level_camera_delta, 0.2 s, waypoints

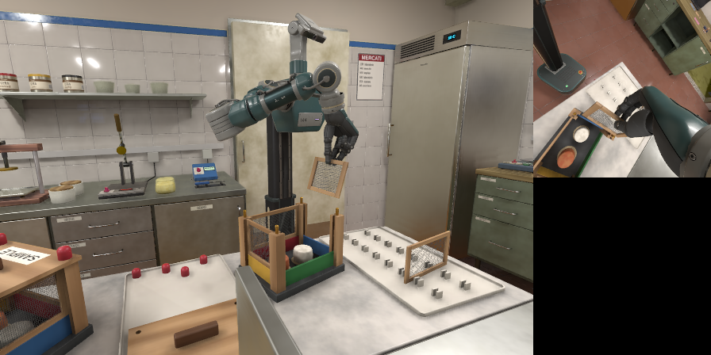R 178 106 777, -25 95 -17, 77 30 56, 2, tips 15 39 125, 24 56 126, 6 55 126, -10 41 61, -21 40 56. Base. Camera 406, 0 19 98, 100 2 0

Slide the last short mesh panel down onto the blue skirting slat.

R490524507500495501498t500506498i499498499m500497499r500500500l500500501 B500500500
